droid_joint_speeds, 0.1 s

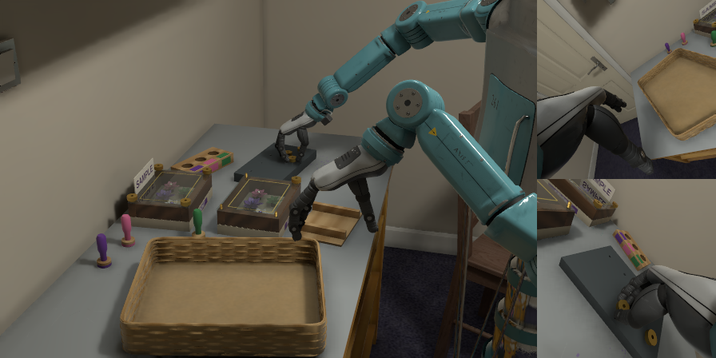R joints 58 72 -97 67 65 -13 41, 448 -596 822, 0 0 -100, 94 -33 0, 16, tips 15 31 124, 24 60 126, 6 64 125. L joints 44 43 -32 123 37 -98 45, 478 233 1056, 0 0 -100, -100 0 0, 96, tips 15 12 123, 21 -106 124, 4 -106 125. Torso joints 375. Base. Camera 647 1108 1547, -7 -91 -42, -100 8 -1

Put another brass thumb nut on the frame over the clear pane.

[0.22, 0.31, 0.10, 0.40, 0.08, -0.32, -0.16, 0.98, 0.000, 0.000, 0.000, 0.000, 0.000, 0.000, 0.000, 0.000, 0.000, 0.01, -0.01, -0.01, -0.01, 0.00, 0.00, 0.00, 0.00, 0.000, 0.000, 0.000, 0.000, 0.000, 0.000, 0.000, 0.000, 0.000, 0.000, 0.000, 0.000, 0.00]
